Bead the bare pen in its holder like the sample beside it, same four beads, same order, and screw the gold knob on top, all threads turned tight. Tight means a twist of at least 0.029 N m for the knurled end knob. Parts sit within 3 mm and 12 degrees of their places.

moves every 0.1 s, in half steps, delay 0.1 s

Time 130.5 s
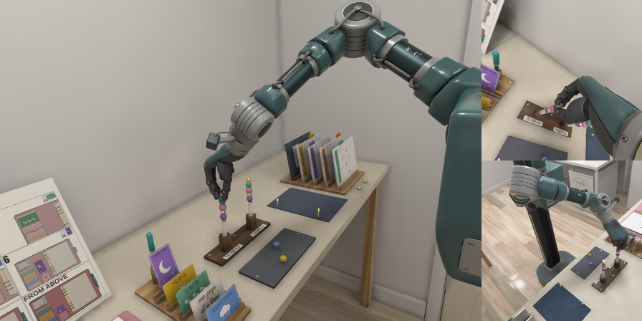C519 R483578418500600500440500580005t515536625i524555626m506558627r490542556l478542551e564490431

R501498497500612500500t499514495i499494498e424544468
R501498497500612500500t499515494i499494497m499489494e428562475
R503498501500612500500
R503498501500610500500t499515495
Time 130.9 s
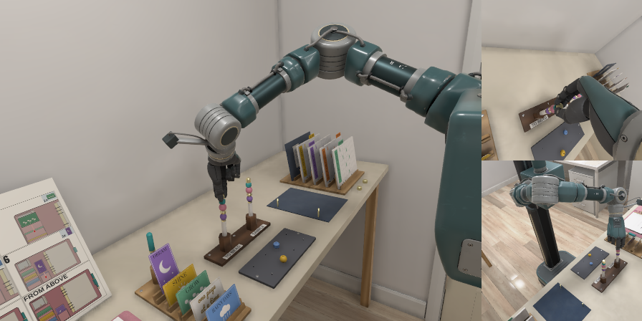C519 R482578418499600499517501599004t515536625i524553625m505557626r490543556l478542551e550500425

R502498499500610500500i499497499m500490495e443534453
R502498499500606500500
R501498497500592500500
R502498499500574500500
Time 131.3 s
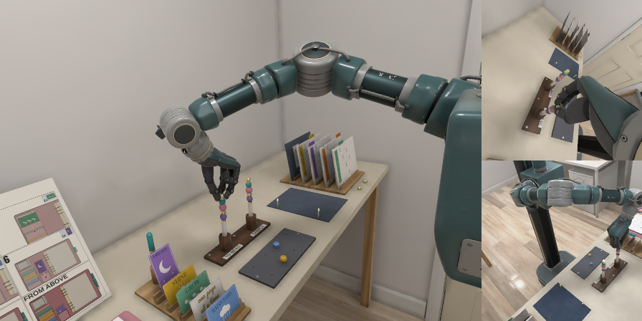C519 R482578417500600500580500560004t515536625i524553625m506557626r490543556l478542551e540508418

R502498499500554500500e480524484
R502498499500534500500
R501498497500516500500
hold
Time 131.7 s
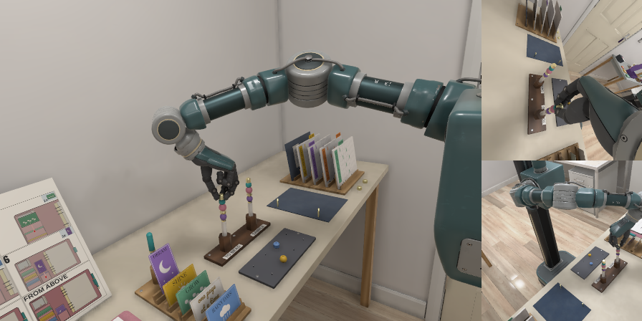C519 R482578418500600500593500536004t515536625i524553625m506557626r490543556l478542551e538511416

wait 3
R502498499
hold
R500498500
hold
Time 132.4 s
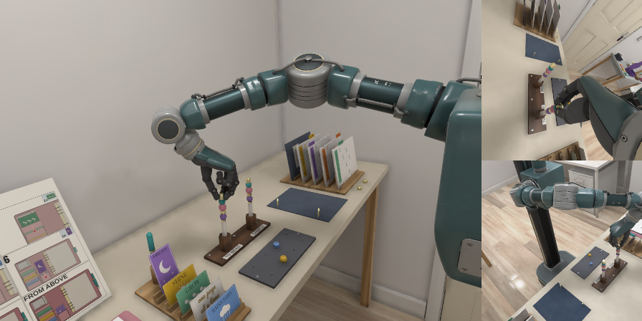C519 R482578418500600500593500536004t515536625i524553625m506558626r490543556l478542551e538511416

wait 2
Rt499509497i499498499m500493497
R503498496500498500500t500502500i500499500m500499500
Rt500499500i500501500m500501500
R501498497500496500500t500499500i500502500m500501500
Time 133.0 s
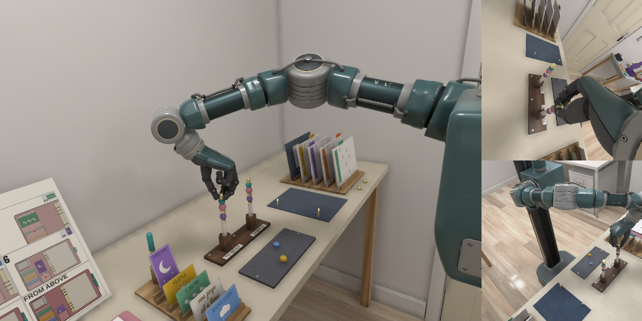C519 R482577418500600500593500537006t514535625i524554625m506558627r490543556l478542551e538511416

R501500497500482500500t500498499m500502499
R503500496502466499500t500498500i500503500m500502500
R505498497503446501500t500493499i500508500m500507499r500498502l500499502
R503498496502426499500t500493499i500510500m500507499r500498504l501498503
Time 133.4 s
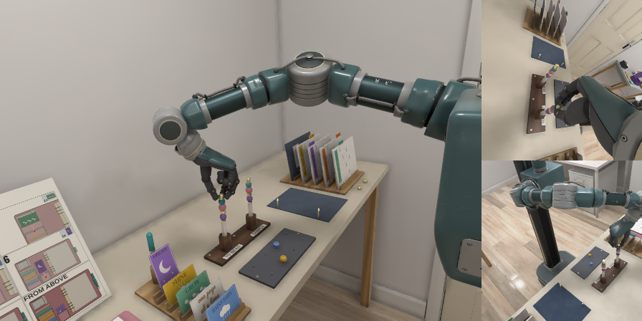C519 R483578418500600500585500552011t515533625i524557625m506561626r490543556l478542551e540508417

R503498496500408500500m500505499r500498507l501498506e532460522
R503500496500396500500t500498500l500499503
R504498498502392499500
R503500496502390499500r500500502l500500502e561490558
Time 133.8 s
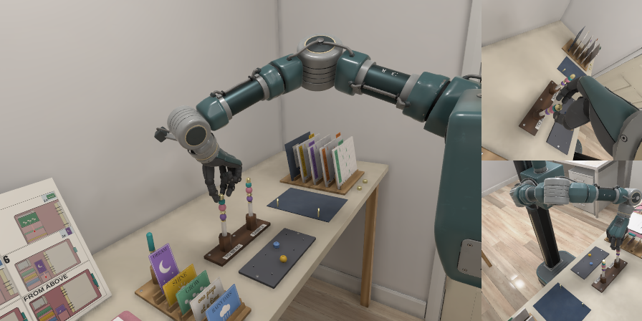C519 R483578418500600500533500594025t514527624i524566625m506567625r490541563l478540556e549500424

R501500497502390499500r500500502
R501500497500390500500r500500502
R503498496500388500500l500500502e581502559
R503498496500390500500
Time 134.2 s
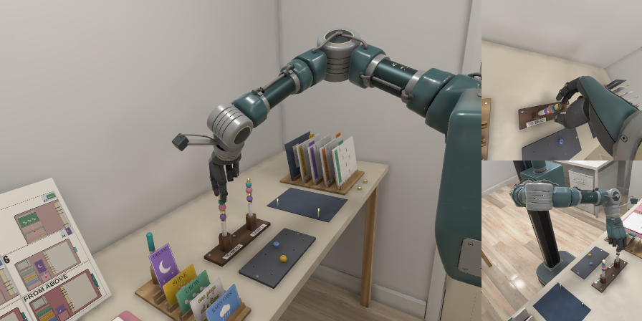C519 R483578418500600500455500589024t515527624i524566625m506567625r490541565l478540558e564500437

R501498497502392499500e582516552
R502500499500396500500l501499501
R500500500500406500500e558522532
R500500500500420500500
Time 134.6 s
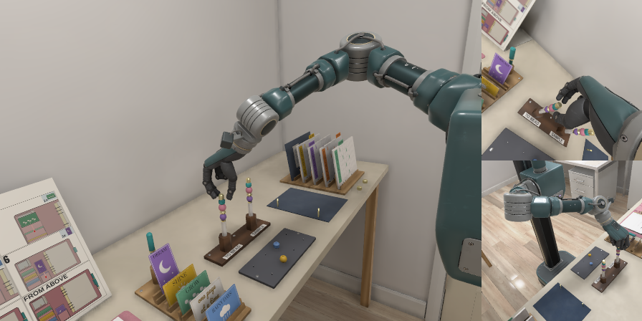C519 R483578418501600500405500532024t515527624i524566625m506567625r490541565l478539560e579503446

R497498499501428502500
R497498499500430500500r500500501
R498500501500430500500e511562521
R500500500500430500500e502588521
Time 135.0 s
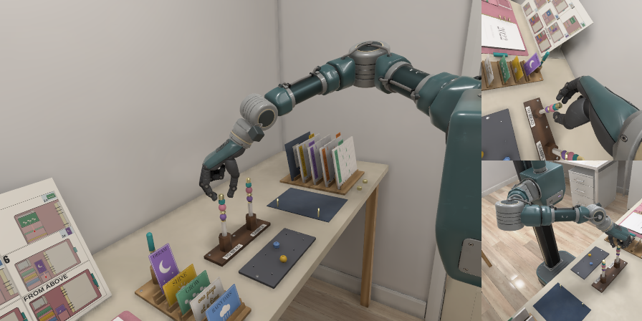C519 R483577418500600500402500480024t515527624i524566625m506567625r490541566l479539560e583511450

R500502500502426499500e487600514
R500500500502416499500
R499500498502406499500
R498500496502398499500
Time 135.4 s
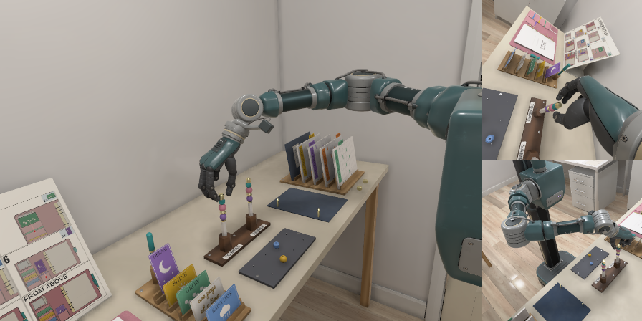C519 R483577418501600500428500430024t515527624i524566625m506567625r490541566l479539560e577528450

R500500496502392499500e410524459
R501500497502388499500
R499498498502386499500
R498500496502388499500
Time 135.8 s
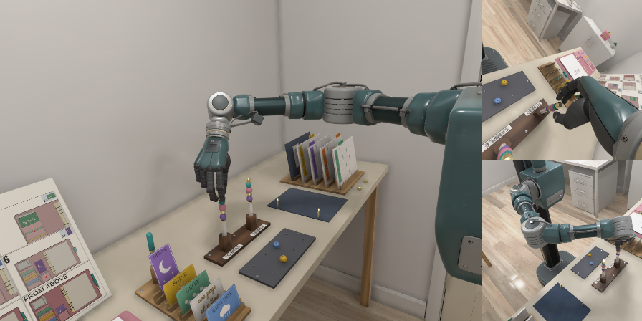C519 R483578418500600500498500400024t515527624i524566625m506567625r490541566l479539560e557531440

R500498496504394498500
R501498497504410500500
R501498497504426500500
R502498499504442500500e458444450
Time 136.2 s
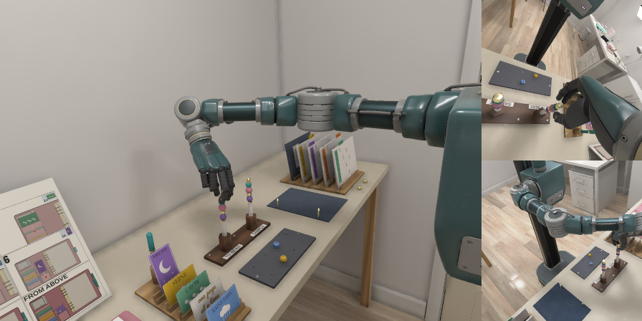C519 R482578418499600498564499423024t515527624i524566625m506567625r490541566l479539560e543529427

R502498499504458498500e469442455
R501496502503478501500
R502498499
hold
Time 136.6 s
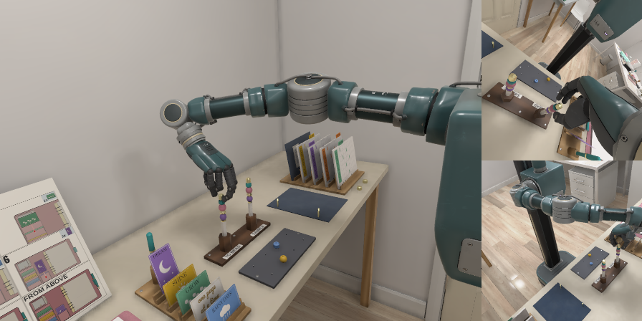C519 R482577418499600500581500442024t515527624i524566625m506567625r490541566l479539560e540521422

R503500496502500499500
Rt500502500i500499500m501498500
Rt500505500i500497500m501495500
R501500497500502500500m500495500
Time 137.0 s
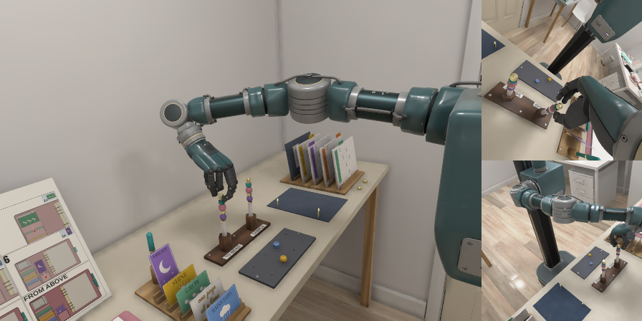C519 R483578418500600500581500442023t515528624i524565625m506566625r490541566l479539560e540521422

Rt500504500i500496500m500495500
R503500496500504500500t500504500i500496500m500495500
Rt500504500m500495500
R501498497500504500500t500504500i500496500m500495500
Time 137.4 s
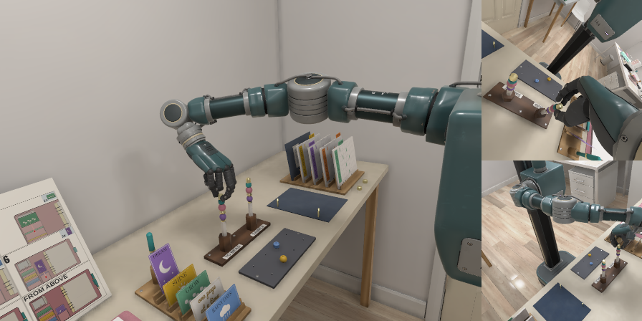C519 R483578418500600500580500440012t515533624i524561625m507560626r490541566l479539560e540521422

R501498497500516500500t500499500i500496501m500499500
R501500497500532500500i500496500
R504502498500552500500i500495500e528500531
R504500498498570501500i500494500
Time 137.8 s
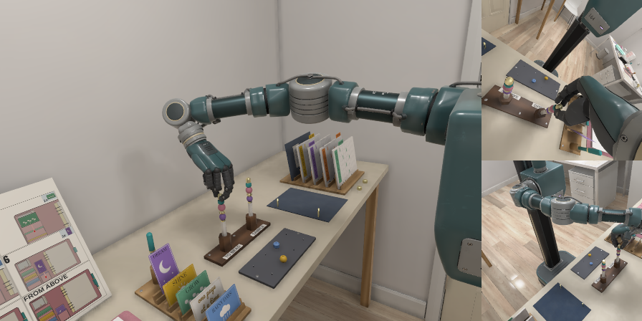C519 R482578418500600500570500428010t515532624i524556626m507559626r490541566l479539560e543522426

R504498498499590503500e562490565
R502498499499604503500t501506499i499499499m500496499r500500499l500500499
R504498498499612503500t501511497i499498497m499494497r500500497l500500498
R501498497499612503500t502515495i499496497m499491496l501500497
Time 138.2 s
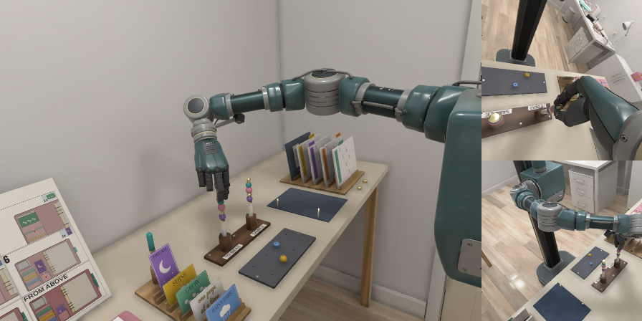C519 R483578418500600501510501401006t515534624i523552625m507559626r490541566l479539560e559519440

R501498497499612503500i499496498r500500497
R501498497497612504500t500511497m500490496r500500497l501501497
R501496497497604504500r500500497e571446519
R501496497499594503500t499510497m499489495r500500497l500500498
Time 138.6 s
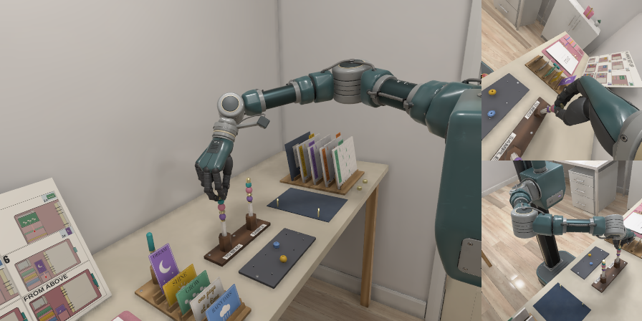C519 R483578418500600500436500423003t516537623i523550624m507559626r490541562l479539556e577512448

R501498497499584503500i499498499r500500497l500500498e523410479
R501498497499570503500
R502498499500560500500m500489495r500501497l500501498
R502498499500556500500t499508497i500499500m500490495l500501498
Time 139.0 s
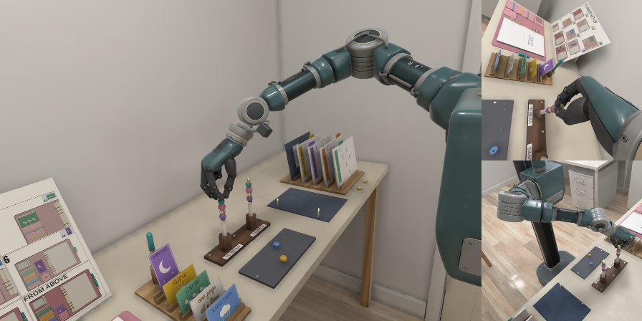C519 R483578417500600500405500470002t516537624i523551624m506559626r490540559l479539554e578493441

R502496499500554500500t499506498i501500500m500490496e464408420
R504498498500548500500t499508497i500499500m500490495r499501499l500501499e474444443
R504498498500544500500t499509497m500489495r499501499l500501499e484476470
R503498501500542500500t499510496i499498499m499488494e488492486
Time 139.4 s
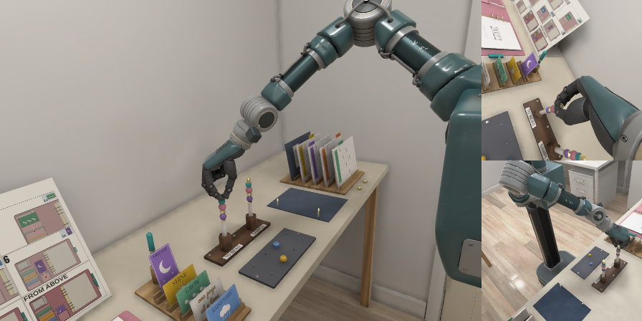C519 R483578417500600500400500506003t515537624i523551624m507560626r490542557l478541552e573479429

R502498499500540500500r500501499l500501499e489502497
R502498499500544500500e491514509
R502498499500568500500e484534520
R500498500500594500500e467556522
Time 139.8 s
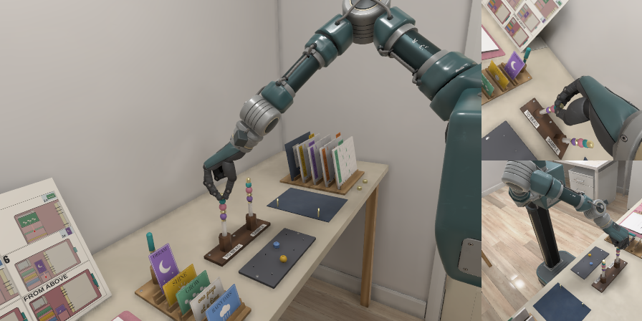C519 R483578418500600500407500536003t515537623i523551624m506560626r490543556l478542551e571482430

R500498500500610500500e448568517
R502498499499614498500
R502498499499612498500t500508497i500500501m500489495e424540468
R503498496500612500500t500510497e426562476
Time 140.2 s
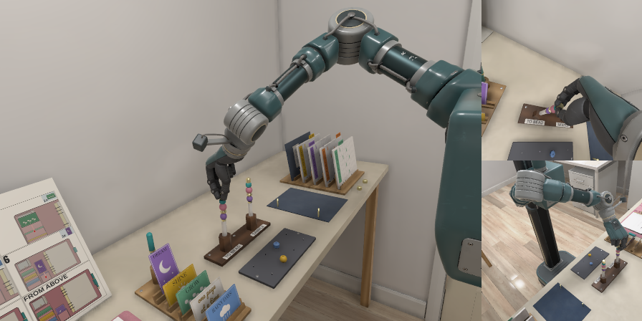C519 R482578418499600500459500591003t514537623i523550624m506559626r490543556l478542551e558492428

R504498498500612500500t501511497i499500500
R504498500499612498500t501507498i500502500m499490495
R504498498499612498500t502509498e440540455
R504500498500610500500t504510497
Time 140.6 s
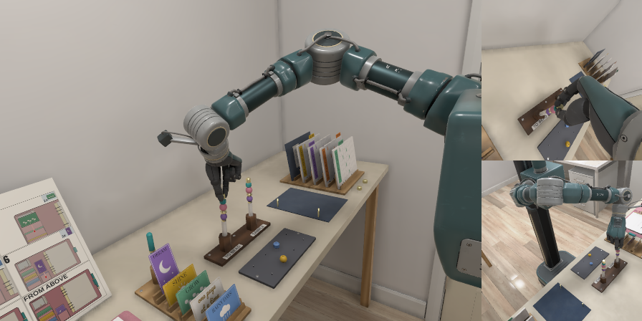C519 R482578418500600500538500593004t512536624i523550624m507559626r490543556l478542551e545503422

R503498496500598500500t504512496i500501500m499490495e456538464
R502500499500584500500t505509497m499493497
R502500499500562500500
R502500499500542500500t505508498
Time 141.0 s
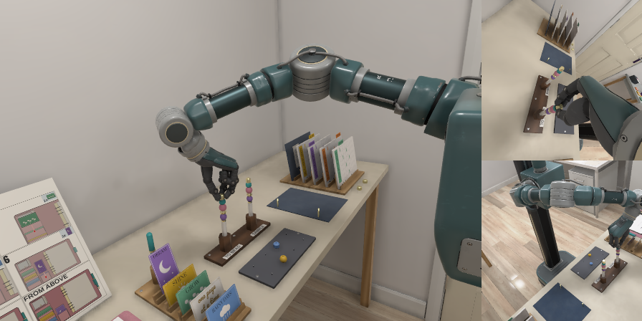C519 R483578418500600500587500549005t511535624i523553624m506557625r490543556l478542551e539510416

R501500497500522500500
hold
Rt506510497i499497499
Rt507512497
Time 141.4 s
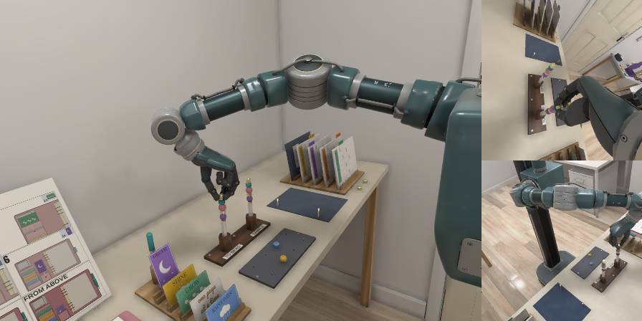C519 R483578418501600500593500536005t511535624i523553625m505557625r490543556l478542551e538512416

Rt506510497
Rt502504499i500499499m500498499
Rt499499500i500501500m500501500
R502500499501498502500t500498500
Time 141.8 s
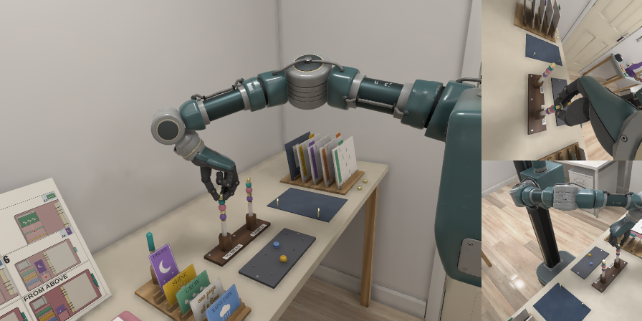C519 R482578418500600500593500536005t511535624i524553624m505557625r490543556l478542551e538512416

R502498499501496502500t500498500i500502500m500502500
R502498499500484500500t501498500i500503500m500503500
R502498499500468500500t501495500i500507500m500505500r500500501l500500501
R501498497500448500500t503494500i500510500m500507500r500500503l500498504e513476507
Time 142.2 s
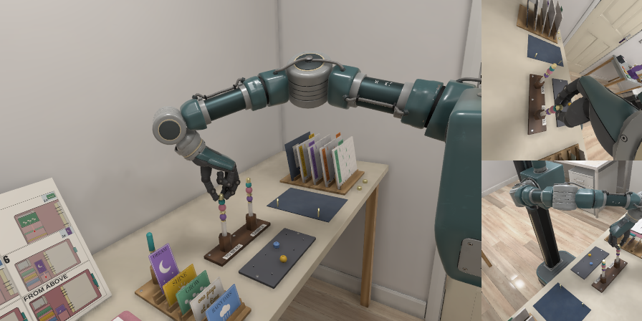C519 R483578418500600500590500544011t511532624i524556624m506560625r490543556l478542551e539510417

R503498496500430500500t503496501i500508501r500499504l500499503
R503498496502416499500i500505501r500498507l500499504
R501498497502408499500t502500500m501501500r500499504e536464524
R501498497502404499500i500501500r500501503l501498504
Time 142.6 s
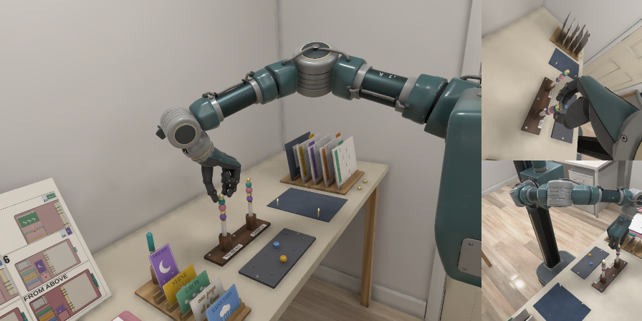C519 R483578418500600500555500583024t514527625i524565625m506566625r490541562l478541555e545502421

R503498496502404499500r500500502
R503498496500404500500r500499503l501499503e558498558
R503500496500404500500
R502500499500404500500
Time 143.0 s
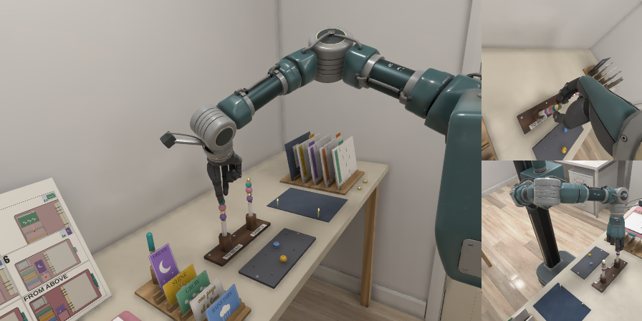C519 R483577418500600500488500599024t515527624i524566625m507566625r490541565l479539559e557500432

R501498497502404499500e569500549
R501498497502404499500
R503500496500404500500e575514546
R502500499500404500500
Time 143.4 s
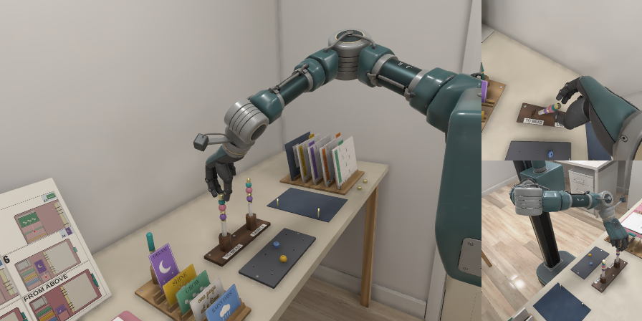C519 R483577418500600500427500568024t515527624i524566625m507566625r490540566l479539559e572501442

R502500499500404500500
R500500500500412500500e546524527
R498498501500422500500
R497498499500440500500
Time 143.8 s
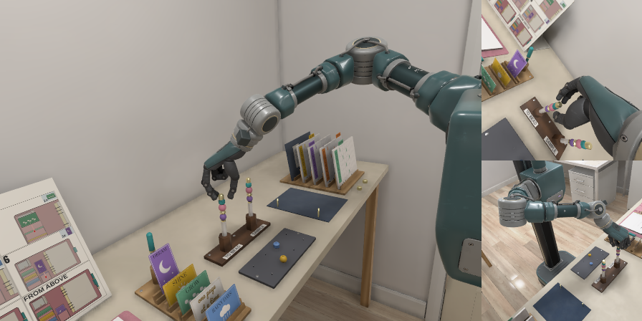C519 R483578418501600500400500508024t515527624i524566625m507566625r490540566l479539559e582505448

R499500498499456503500
R499500498499476503500
hold
hold
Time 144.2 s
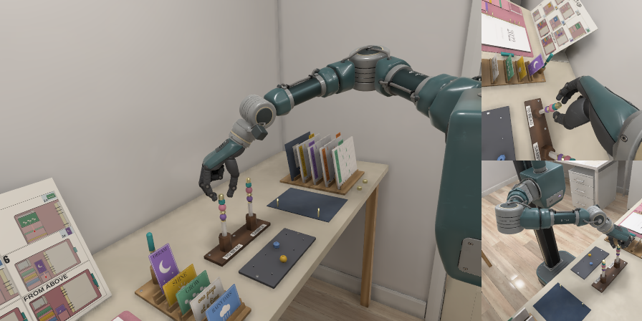C519 R483578418499600500402499481024t515527624i524566625m507566625r490540566l479539559e583510449

hold
hold
R503500496
hold
R501500497502498499500
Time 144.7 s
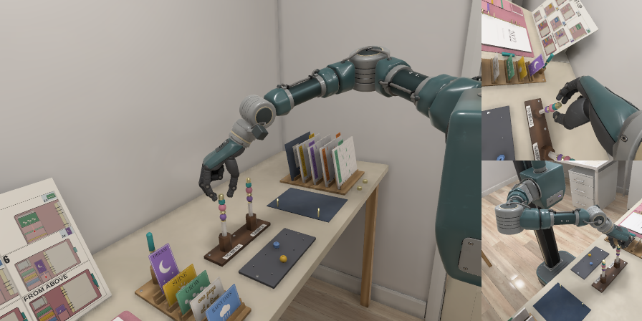C519 R483578418499600500402499481024t515527624i524566625m507566625r490540566l479539559e583510449

hold
R500500496
hold
R502500495500502500500t500504500i500496500m500497500
Ri500495500m500496500
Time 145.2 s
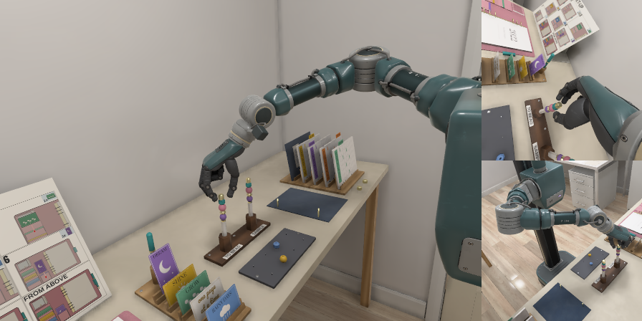C519 R483578418500600500402500481024t515527624i524566625m507566625r490540566l479539559e583509449

R500498496500502500500t500504500i500495500
R500498496500502500500t500504500i500495500m500496500
R500498496500502500500i500495500m500496500
R501498497500502500500t500503500i500495500m500496500
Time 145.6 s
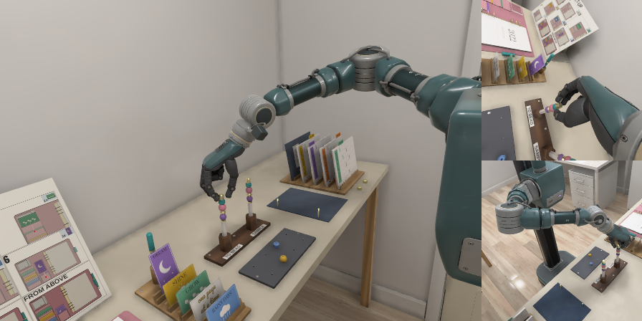C519 R483578418500600500402500482013t515532624i524560625m507561625r490540566l479539559e583509449

R501498497500508500500t500503500i500494500m500496500e498490496
R501500497500522500500t500504500i500499499m500496500e496480493
R503500496500538500500t500501500i499498499m499500500e494482492
R503500496500558500500t501506498i499496498m500498498r500500499e486498494
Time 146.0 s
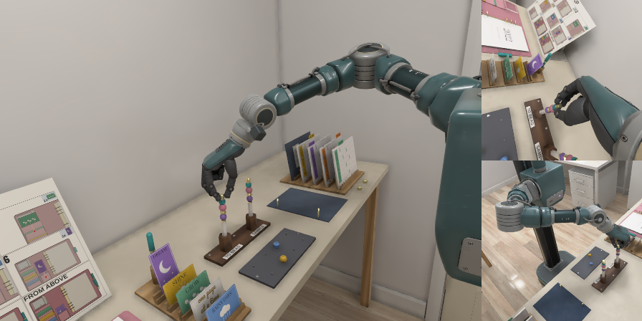C519 R483578418500600500400500493008t515534625i524557626m507558626r490540566l479539559e582506448

R503500496500574500500t501509496i499493498m500496497r500500497l501500497
R500500496500586500500t501509497m500495498
R498498496500594500500t501507498r500500497e440480468
R499498498498598501500i498496499m499494498r500500497l501500498
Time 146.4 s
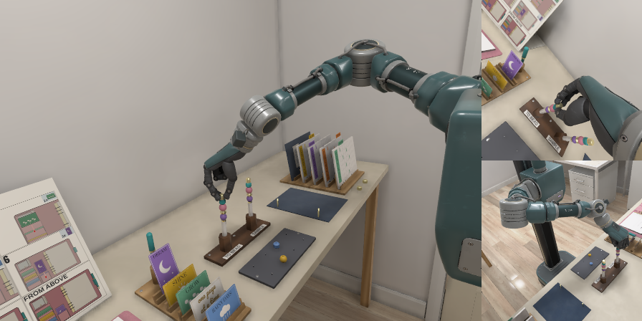C519 R483578417500600500411500546005t514536623i524554625m507559625r490540563l479539557e574504444

R499498498500598500500t504507498m499493497l500500498e426486455
R502500499500598500500t504508498r500500497l500500498
R502500499500598500500m500492497r500500497l500500498e428498450
R502500499500598500500t502508497l500501498
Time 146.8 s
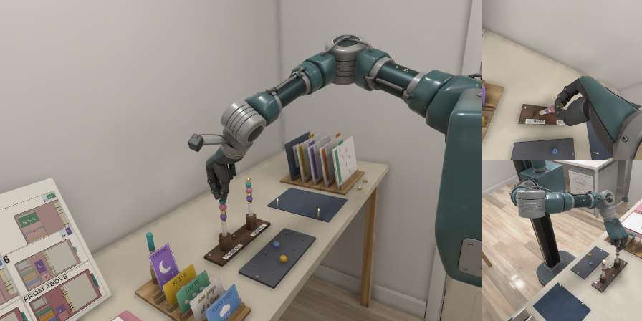C519 R483578417499600500462500593004t515537623i523552625m506559625r490540560l479539554e559502434

R502498499500596500500t501509497i500499500m500491496r500501498l500501498
R504500498500596500500m499490496r500501498e439514449
R504500498500596500500t501510497m499489495l500501499
R501498497500596500500t501511497r499501499l500501499e450528457
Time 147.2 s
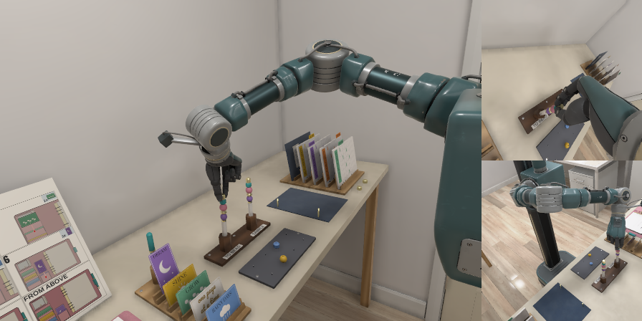C519 R483578417499600500531500595003t515537623i523551625m506559626r490541557l479540552e546505424

R502500499497594499500
R504500498498588501500t502512496m500488494r500501499l500501499e464528467
R504500498500576500500r500502499e470514466
R502500499500556500500e479508473
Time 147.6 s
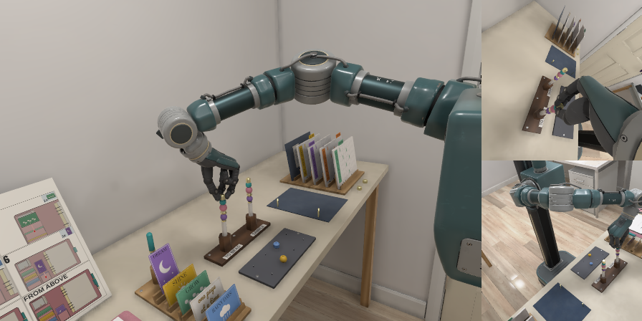C519 R483578417500600500583500556003t514537624i523550624m507559626r490542556l478541551e539510417

R502500499500536500500m499489495
R502500499500518500500
Rt503513496m498487494
hold
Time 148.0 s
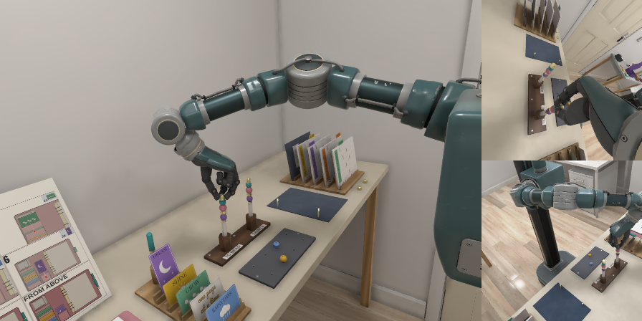C519 R483578418501600500594499535003t514537624i523550624m507559626r490543556l478542551e538511416

hold
R504500498501504502500
R504500498501510502500
R504500498500518500500e493490483
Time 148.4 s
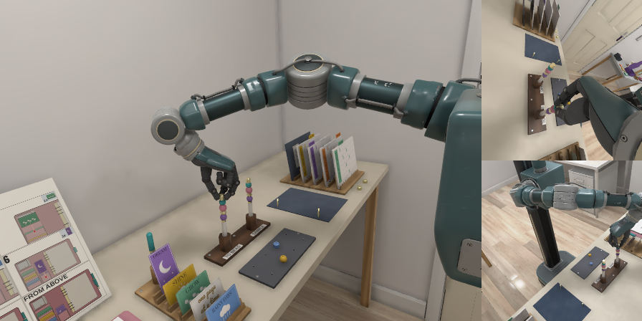C519 R483578417500600500594500533003t514537624i523551624m506559625r490543556l478542551e538511416

R504500498500524500500e485472463
R504500498500532500500e481466447
R502500499498534501500e479474443
R500498500498526501500t505514495i501503501e483490459
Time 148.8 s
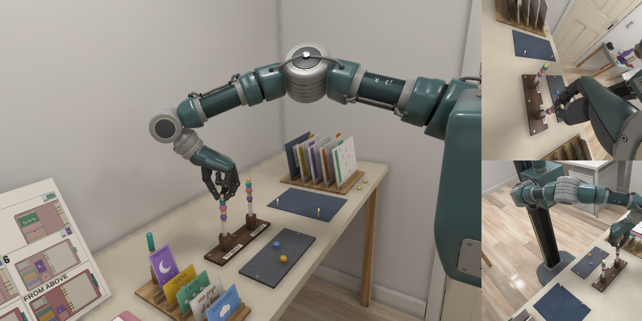C519 R483578418501600500599499515003t513536624i523550624m506559625r490543556l478542551e535505407

hold
R502500499500504500500
hold
Rt503513496i499498500
